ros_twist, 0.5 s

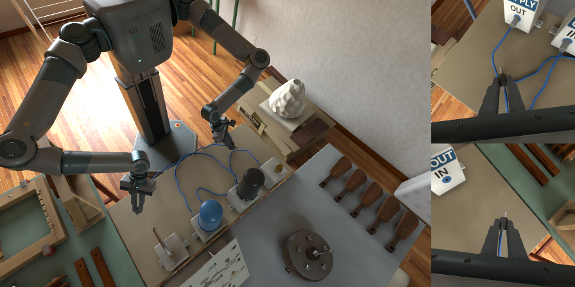R 547 -448 81, 22 -42 -88, -80 -59 9, 16. L 602 89 82, 39 26 -88, 55 -84 0, 16. Base. Camera 901 -400 1017, -33 40 -85, 70 72 6

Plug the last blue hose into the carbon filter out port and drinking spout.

right_twist: {linear: {x: 0.079, y: 0.016, z: -0.004}, angular: {x: -0.05, y: 0.06, z: 0.66}}
right_gripper: {position: 0.000}
left_twist: {linear: {x: 0.066, y: -0.128, z: -0.004}, angular: {x: -0.01, y: 0.00, z: -0.56}}
left_gripper: {position: 0.000}
cmd_vel: {linear: {x: 0.000, y: 0.000}, angular: {z: 0.000}}
